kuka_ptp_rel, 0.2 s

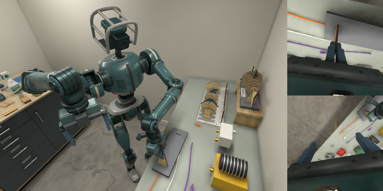R joints 142 45 -126 76 -58 103 -150, 474 -339 433, 0 0 -100, 12 99 0, 110. L joints 80 -8 -90 61 66 -87 96, 520 -84 109, 23 11 -97, -43 90 0, 5. Torso joints 474. Base. Camera 879 -341 811, -71 40 -58, 55 82 -12

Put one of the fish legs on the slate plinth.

L: PTP_REL {A1 -0.54, A2 0.04, A3 -0.24, A4 -0.01, A5 -0.40, A6 0.39, A7 0.13}
L: GRIP(0.0)
